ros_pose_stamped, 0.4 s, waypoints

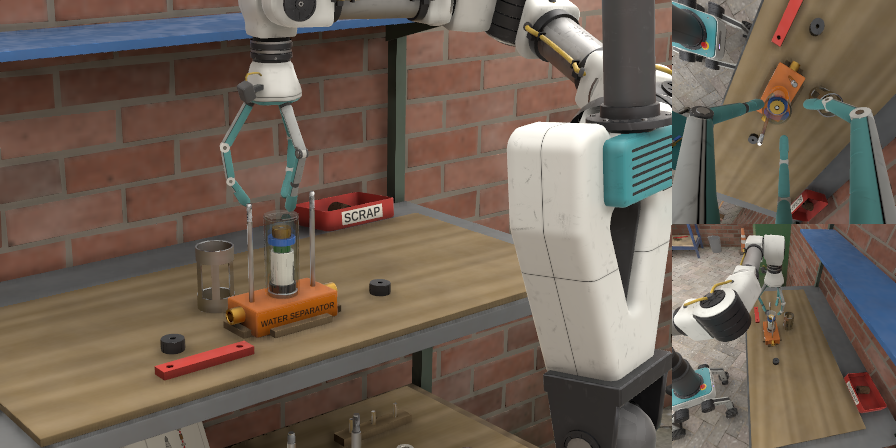R 603 -101 203, 0 1 -100, 97 -22 0, 69, tips 0 -41 199, 35 20 199, -35 20 199. Base. Camera -491 1066 637, 61 -74 -29, -77 -64 -1
pose: {position: {x: 0.6027, y: -0.1014, z: 0.2029}, orientation: {x: -0.782, y: -0.624, z: -0.004, w: 0.002}}
gripper: {position: 0.0688}
thumb: {thumb_x: 0.0000, thumb_y: -0.0414, thumb_z: 0.1994}
index: {index_x: 0.0349, index_y: 0.0204, index_z: 0.1992}
middle: {middle_x: -0.0352, middle_y: 0.0204, middle_z: 0.1991}
base: {forward: 0.0000, left: 0.0000, turn_left: 0.000}

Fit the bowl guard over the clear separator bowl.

pose: {position: {x: 0.6855, y: -0.0842, z: 0.1867}, orientation: {x: -0.782, y: -0.623, z: -0.003, w: 0.001}}
gripper: {position: 0.0696}
thumb: {thumb_x: 0.0000, thumb_y: -0.0417, thumb_z: 0.1994}
index: {index_x: 0.0353, index_y: 0.0208, index_z: 0.1993}
middle: {middle_x: -0.0356, middle_y: 0.0207, middle_z: 0.1992}
